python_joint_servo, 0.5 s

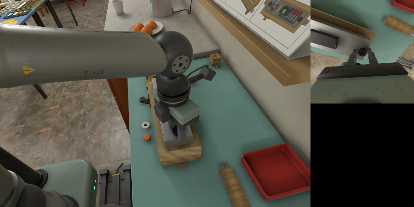R joints 4 7 19 103 -3 70 -8, 465 101 133, 0 0 -100, 41 -91 0, 32. Torso joints 409. Camera 423 -174 524, 0 70 -71, 98 -13 -13
arm.servo_j([0.072, 0.130, 0.336, 1.791, -0.047, 1.224, -0.148])
arm.gripper.move(0.032)
torso.move(0.409)

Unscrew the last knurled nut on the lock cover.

arm.servo_j([-0.017, 0.128, 0.238, 1.789, -0.033, 1.226, 1.014])
